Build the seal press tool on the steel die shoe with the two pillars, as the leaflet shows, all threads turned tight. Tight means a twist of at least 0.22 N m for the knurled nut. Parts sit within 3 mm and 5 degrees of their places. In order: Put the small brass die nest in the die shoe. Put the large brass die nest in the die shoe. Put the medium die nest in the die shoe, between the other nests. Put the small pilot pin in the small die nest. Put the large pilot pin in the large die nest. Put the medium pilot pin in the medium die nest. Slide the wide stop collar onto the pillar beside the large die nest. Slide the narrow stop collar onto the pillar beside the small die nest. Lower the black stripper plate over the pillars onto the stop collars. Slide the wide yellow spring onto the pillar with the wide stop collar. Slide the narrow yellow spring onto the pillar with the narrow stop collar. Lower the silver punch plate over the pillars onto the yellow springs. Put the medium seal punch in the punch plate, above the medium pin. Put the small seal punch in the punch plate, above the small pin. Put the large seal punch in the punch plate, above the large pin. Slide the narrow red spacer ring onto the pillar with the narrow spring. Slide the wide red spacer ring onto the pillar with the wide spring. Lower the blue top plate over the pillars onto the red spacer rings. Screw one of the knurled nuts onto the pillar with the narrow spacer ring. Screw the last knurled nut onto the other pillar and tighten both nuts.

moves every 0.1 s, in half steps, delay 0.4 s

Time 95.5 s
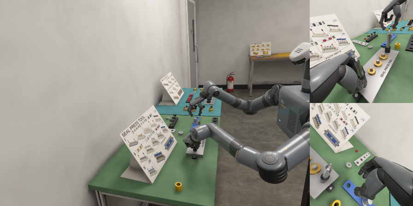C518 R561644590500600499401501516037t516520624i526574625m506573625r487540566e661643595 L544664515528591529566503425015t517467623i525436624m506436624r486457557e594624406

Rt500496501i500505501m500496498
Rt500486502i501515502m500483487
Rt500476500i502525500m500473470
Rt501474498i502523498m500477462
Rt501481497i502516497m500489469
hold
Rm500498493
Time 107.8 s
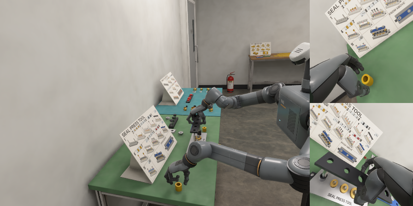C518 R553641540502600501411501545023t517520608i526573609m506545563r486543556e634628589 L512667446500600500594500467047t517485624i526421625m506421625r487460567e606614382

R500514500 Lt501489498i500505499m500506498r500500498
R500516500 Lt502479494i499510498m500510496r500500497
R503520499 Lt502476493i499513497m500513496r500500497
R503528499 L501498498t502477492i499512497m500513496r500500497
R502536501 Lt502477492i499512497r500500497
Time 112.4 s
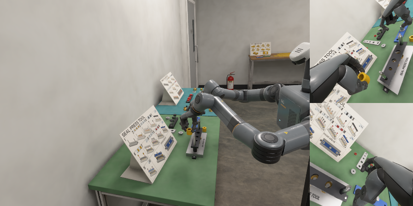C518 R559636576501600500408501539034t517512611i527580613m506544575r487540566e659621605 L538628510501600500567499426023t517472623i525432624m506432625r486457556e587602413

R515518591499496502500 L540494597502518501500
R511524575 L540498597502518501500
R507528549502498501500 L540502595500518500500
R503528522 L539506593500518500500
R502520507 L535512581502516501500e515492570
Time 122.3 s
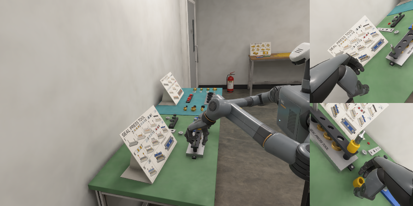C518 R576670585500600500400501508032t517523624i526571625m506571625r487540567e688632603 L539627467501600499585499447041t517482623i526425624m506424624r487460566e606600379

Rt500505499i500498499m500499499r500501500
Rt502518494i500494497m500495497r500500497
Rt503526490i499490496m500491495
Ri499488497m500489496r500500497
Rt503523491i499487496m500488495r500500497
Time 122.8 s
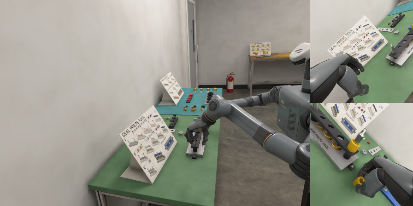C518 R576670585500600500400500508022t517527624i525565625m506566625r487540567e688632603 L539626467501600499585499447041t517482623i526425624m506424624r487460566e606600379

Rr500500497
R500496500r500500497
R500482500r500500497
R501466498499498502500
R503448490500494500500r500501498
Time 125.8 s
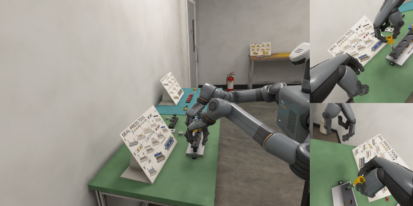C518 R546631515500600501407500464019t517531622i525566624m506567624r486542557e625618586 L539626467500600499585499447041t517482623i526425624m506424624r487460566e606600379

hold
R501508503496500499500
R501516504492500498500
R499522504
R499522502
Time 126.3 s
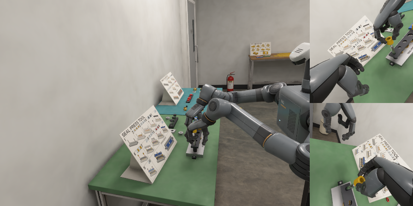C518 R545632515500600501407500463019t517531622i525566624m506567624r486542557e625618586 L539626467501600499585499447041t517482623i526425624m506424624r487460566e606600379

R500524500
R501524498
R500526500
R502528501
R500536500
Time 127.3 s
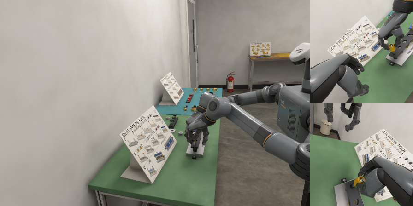C518 R545647515501600497407500463019t517531622i525566624m506567624r486542557e629625587 L539626467500600499585499447041t517482623i526425624m506424624r487460566e606600379

R500512500
hold
hold
hold
Rt502512496i499493498m500494498 L500482500t500501500i500499500
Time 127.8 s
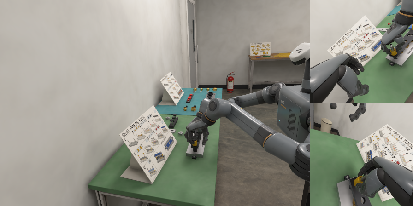C518 R545654515501600497407500463019t517531622i525566624m506566623r486542557e631629587 L540626467500600499585499447041t517482623i526425624m506424624r487460566e606600379

Rt500501500i500500501m500499500 L500460500
Rt500499500i500501500m500501500 L500442500
Rt500499500i500502500m500502500 L500432500e493466508
Rt500499500i500502500m500502500 L498420499e489464513
R500498500t500498500i500503500m500503500 L500416500
R500486500t500492500i501505500m500506500r500499504 L500422500
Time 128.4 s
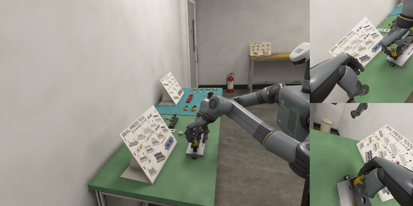C518 R545654515501600497407500463021t517529623i525567625m506567624r486542557e631629587 L540621467500600499585499447042t517482623i526424624m506424624r487460566e605597380

R500468500m500505501r500499505 L500432500
R499452502t500495501m500502501r500499505 L502460501
R500440500t500498501r500499505 L500486500
R501428498r500499505 L498500499500498500500
R501420498
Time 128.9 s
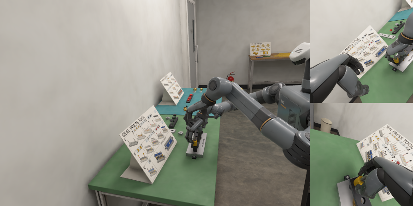C518 R545652515501600497407500463032t517524623i526571624m506573624r487541559e630627587 L539600467500600500585499447042t517482623i526424624m506424624r487460566e602589384

R500422500
R500434500
R500462500
hold
L500500500
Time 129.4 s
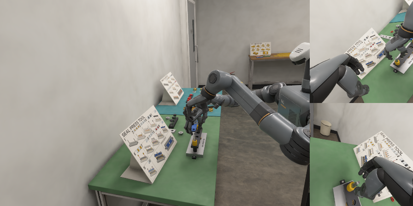C518 R545634515501600497407500463037t517520624i526573624m506573625r487540566e626619586 L539597467501600500585499447042t517482623i526424624m506424624r487460566e602589384

hold
hold
hold
B500500495
B500500486
B500500474
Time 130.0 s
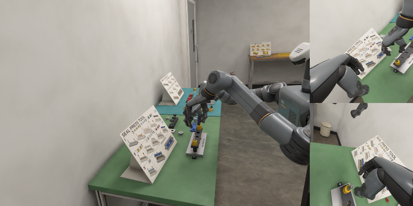C518 R545627515501600497407500463037t517520624i526573624m506573625r487540566e624617586 L539597467500600500585499447042t517482623i526424624m506424624r487460566e602589384

R501500504 L501498504 B500500464
B500500454
L503500505 B500500447
R501498503 L501500503500502500500 B500500440
B500500434
B501500428
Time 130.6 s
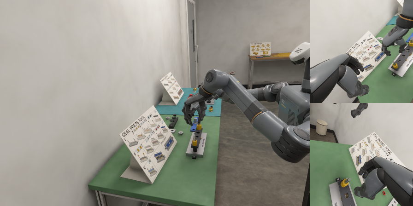C518 R548627527501600497404500471037t517520624i526573624m506573625r487540566e635617592 L539597479500600500580499441042t517482623i526424624m506424624r487460566e593589394

L501500503 B501500424
R501500503 B500500421
B500500419
B501500418
L503498499 B501500419
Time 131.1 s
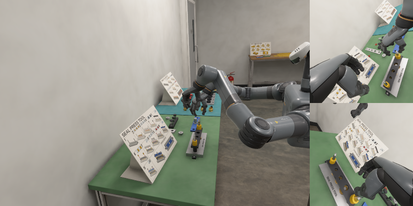C518 R564627560500600497400500495037t517520624i526573624m506573625r487540566e665617602 L543597516500600500563499422042t517482623i526424624m506424624r487460566e574589421

B501500421
B500500426
B500500431
B501500438
B501500446
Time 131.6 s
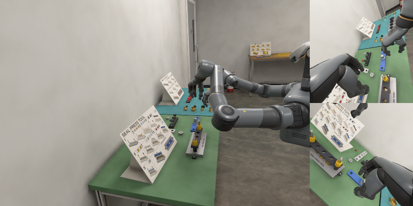C518 R594627594499600497403500525037t517520624i526573624m506573625r487540566e703617603 L560597558500600499537499407042t517482623i526424624m506424624r487460566e562589458

B500500454
R497500497 L497500497 B500500462
B501500471
B501500482
R496500499 B501500492
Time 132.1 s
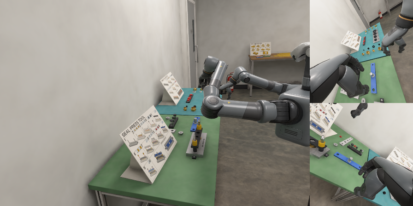C518 R623627613498600497412500547037t517520624i526573624m506573625r487540566e730617597 L583597586500600499514499401042t517482623i526424624m506424624r487460566e560589487

L496502499500498500500 B504500498
B513500500
B523500500
L496504507 B534500498
B543500496
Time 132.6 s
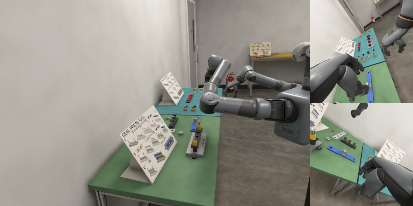C518 R633627618498600498416500554037t517520624i526573624m506573625r487540566e736617595 L591597594500600499506499400042t517482623i526424624m506424624r487460566e560589495

B551500496
B556500496
B561500497
B563500497
B565499497
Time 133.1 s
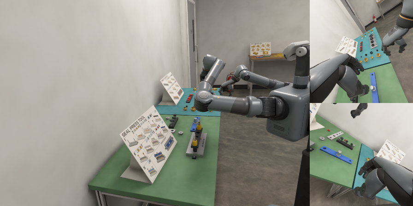C518 R625627632498600498416500554037t517520624i526573624m506573625r487540566e727617612 L582597608500600500508500400042t517482623i526424624m506424624r487460566e551589512

B563499497
B560499498
B554500500
B548500500
B539500500
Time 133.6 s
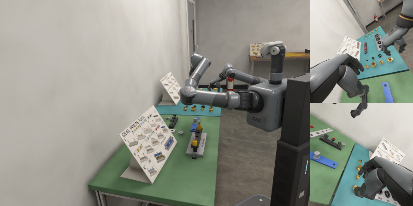C518 R611627663498600498416500554037t517520624i526573624m506573625r487540566e713617643 L568597639500600499507499400042t517482623i526424624m506424624r487460566e536589543

B530500499
B520500500
B509500500
B502500505
B499500515
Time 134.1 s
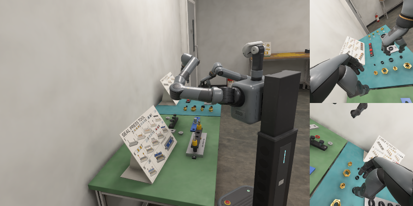C518 R599628687499600497416500554037t517520624i526573624m506573625r487540566e702617664 L556597663500600499507499400042t517482623i526424624m506424624r487460566e525589565

B499500528
R496502501 L496500499 B500500539
R494502500 B500500548
R494500498 L494500498 B500500556
L499500496 B500500563
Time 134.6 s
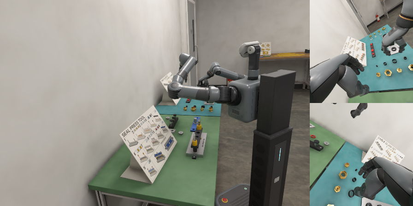C518 R596627688498600498415500553037t517520624i526573624m506573625r487540566e697617667 L553597664500600499509499400042t517482623i526424624m506424624r487460566e524589563

R501498496500498500500 B500500569
L501500498 B500500574
B500500578
R498500499 B500500580
B499500580
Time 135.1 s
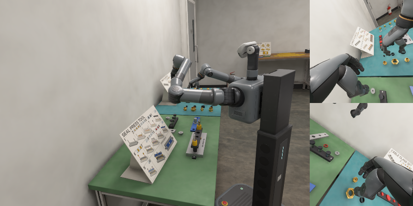C518 R569627674499600497406500535037t517520624i526573624m506573625r487540566e671617674 L532597642500600499528499404042t517482623i526424624m506424624r487460566e525589535

L501498498 B499500579
B500500575
R502498501 B500500571
B500500565
B500500557
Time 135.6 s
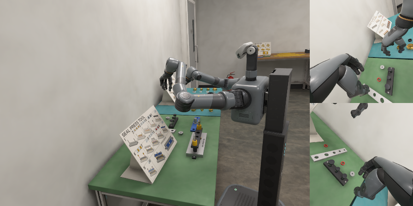C518 R537628644500600497400500505037t517520624i526573624m506573625r487540566e635617674 L511597603500600499555499416042t517482623i526424624m506424624r487460566e535589498

B500500548
R503500503 L503500503 B500500538
B500500527
R501500504 L501500504 B500500516
R501500504500502500500 L500500506
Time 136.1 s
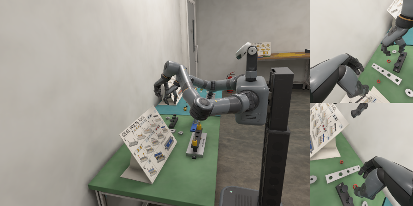C518 R518627613501600497402500481037t517520624i526573624m506573625r487540566e607617667 L503597566500600500574499432042t517482623i526424624m506424624r487460566e551589472

hold
hold
hold
L501498498
hold
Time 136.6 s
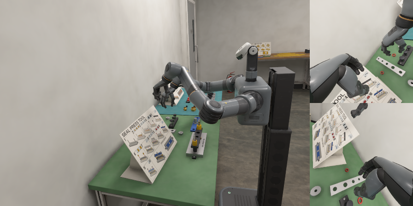C518 R514627604501600497403500474037t517520624i526573624m506573625r487540566e601617664 L503597556500600500578499438042t517482623i526424624m506424624r487460566e555589467

hold
hold
Rt500498500i500503501m500499500
Rt500491501i501511502m500490494
Rt500479501i502522502m500476478
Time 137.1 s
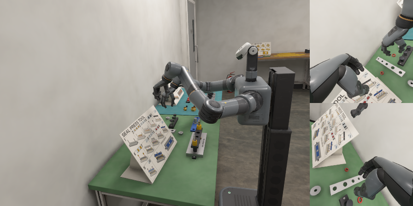C518 R514627604501600497403500475037t517520624i526573624m506573625r487540566e601617664 L503597557500600500578499438042t517482623i526424624m506424624r487460566e555589467

Rt500473499i502523500m500473460
Rt501477497i502519497m500483463
Ri501510497
Rm500498492
Rt500498499m500500495
Ri500501500 Lm500499500
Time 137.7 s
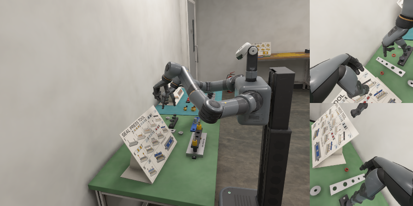C518 R514627604501600497403500475063t517493624i528599626m506544586r487540566e601617664 L503597557500600500578499438042t517482623i526424624m506424624r487460566e555589467

R491500501500496500500t499505502i499494501 L501488498
R475500505500488500500t500511502i499489501 L498470493
R460510506500480500500t500515500i499488499 L494456479
R449528507502474501500t500514495i499490495 L490454461
R445546507502468501500t500511490i499490489 L484462440
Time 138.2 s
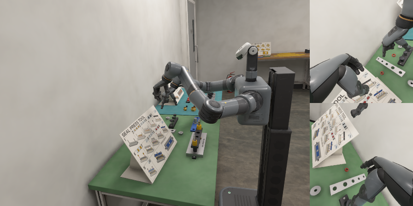C518 R513627604501600497404500473068t517489622i529602625m506544575r487540566e601617664 L503596556500600499578499438042t517482623i526424624m506424624r487460566e555588467

R443560509501466503500t500506492i500495493 L481478424
R447572508501464503500t500504493i500496493 L479500424
R456578507501464503500t500503498i500499500 L482522438
R464582507501464503500t500507500i499493499m500500498r500500499 L488532458
R471584505501462503500t500502497i500498496m500500499r500500501 L495532482500500500500
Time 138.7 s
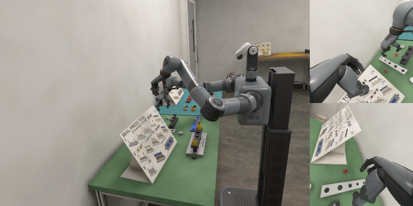C518 R500636606502600498414501450037t517509615i527583616m506544575r487540566e595618659 L499586544500600500578500438042t517482623i526424624m506423624r487460566e559585463

R480578504499466502500t500505499i500496498m500500499r500500499 L501524496
R487572502499470502500t500510498i499491498m500500497r500500497 L500516500
R494556500501476503500t500500499i500500499m500500501r500501500
R498538499502486501500t500502499i500497498m500500499r500500499 L502502501
R501524503502492501500t500495497i501504497m500500502r500500502
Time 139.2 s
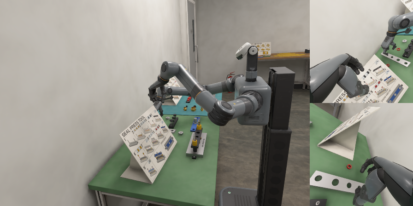C518 R491658607501600499435500424029t517515611i527578612m506544574r487540566e590621650 L497593534500600500578500438042t517482623i526424624m506423624r487460566e564588456

R502516501t500495499i501505500
R500508500 L500500500
R500504500
hold
hold
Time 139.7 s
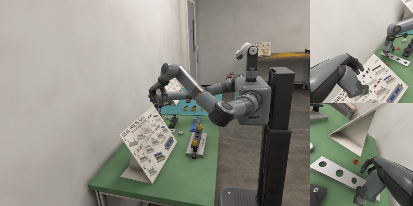C518 R490669608500600500446500416027t517516609i527576610m506544574r487540566e588623645 L497594534500600500578500438042t517482623i526424624m506423624r487460566e564588456

hold
R509516492
R516532484498502499500
R513536487
R505526497
R502514501
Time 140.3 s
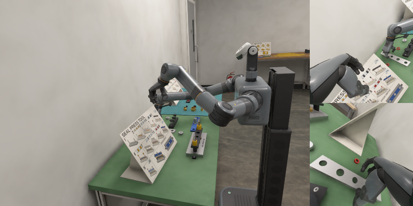C518 R490669607500600500446500416031t517514610i527579611m506544575r487540566e588624645 L497594534500600500578500438042t517482623i526424624m506423624r487460566e564588456

R500504500
R500502500
R500506500
R500510500
R500508500
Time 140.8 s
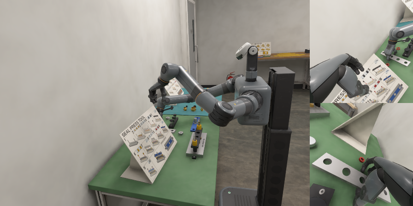C518 R492676605500600500445500416031t517514610i527579611m506544575r487540566e590628645 L497594534500600500578500438042t517482623i526424624m506423624r487460566e564588456

R500506500
hold
hold
hold
R500510500502498501500t500502500i500498500
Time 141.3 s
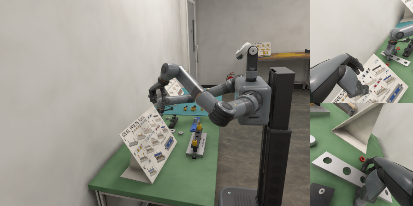C518 R492677605500600499445500416031t517513609i527579611m506544575r487540566e590628645 L497594534500600500578500438042t517482623i526424624m506423624r487460566e564588456

R502512501t500508499i499492498m500500498r500500498
R502512501t501515498i499486496m500500497r500500497
Rt502519496i499483494m500500497r500500497
Rt502517495i499486493m500500497r500500497
Rt502518495i499484493m500500497r500500497
Rm500500497r500500497
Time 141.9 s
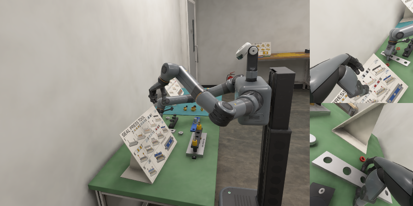C518 R492678605500600500446500416026t517517608i526575609m506544573r487540565e590628645 L497594534500600500578500438042t517482623i526424624m506423624r487460566e564588456

Ri499484494m500500497r500500497
Rm500500497
Rm500500497r500501498
hold
Rm500501498r500501498
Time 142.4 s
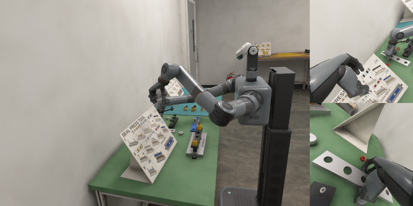C518 R492678606500600500446500416023t517519607i526573608m506544569r487540560e590628645 L497594534500600500578500438042t517482623i526424624m506423624r487460566e564588456

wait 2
R500500500
R500492500
R499480497
R501466498
R508454496500498500500e501482515
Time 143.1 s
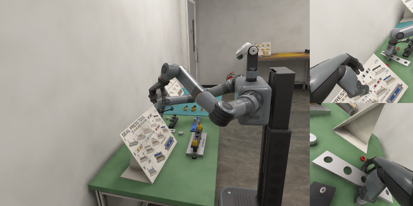C518 R492678606500600500446500416023t517519608i526573608m506545564r487542557e590628645 L497594534500600500578500438042t517482623i526424624m506423624r487460566e564588456

R515448492e504482520
R526446485500496500500m500500499r500501500
R538450479500492500500
R551452472500486500500
R561450467500482500500
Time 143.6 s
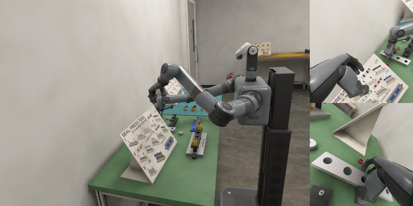C518 R493671605500600500447500415023t516520608i526573609m506545564r487542557e590625648 L497594534500600500578500438042t517482623i526424624m506423624r487460566e564588456

R567452463500476500500
R570460460499470497500
R567464461499466497500
R560468463501466498500
R555472465501466498500
